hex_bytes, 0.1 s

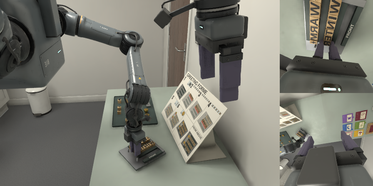R 143 165 365, 15 99 0, 5 -1 -100, 94. L -35 660 727, 1 100 0, 58 0 -81, 21. Base. Camera 697, -1 45 89, 100 2 0

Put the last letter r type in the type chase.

8008008008008008000008008008008008008009DC800800800
